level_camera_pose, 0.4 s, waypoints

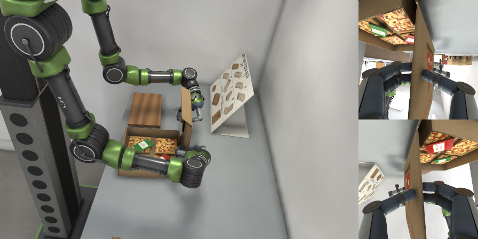R 107 862 851, -32 45 83, -93 1 -36, 8, tips 0 -12 128, 12 13 130, -12 13 130. L 104 862 1007, -34 46 -82, 92 -1 -39, 11, tips 0 14 128, 12 -15 131, -12 -14 130. Base. Camera 1828, 6 64 76, 100 -9 0
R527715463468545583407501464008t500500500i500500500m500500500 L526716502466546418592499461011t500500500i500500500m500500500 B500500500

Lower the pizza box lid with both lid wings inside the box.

R527715463470546584406501466000t500510494i500491496m500492497 L526715502467546417593499463000t500493496i500508497m500506498
